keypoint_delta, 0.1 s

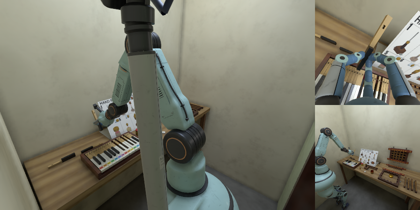R -349 451 825, -62 61 50, 67 8 74, 5, tips 0 -15 146, 6 6 144, -4 7 144. Base. Camera 649, 0 37 93, 100 -1 0

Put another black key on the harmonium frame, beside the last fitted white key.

R509512509512527480535527502t500525485i476483479m525482477 B500500500
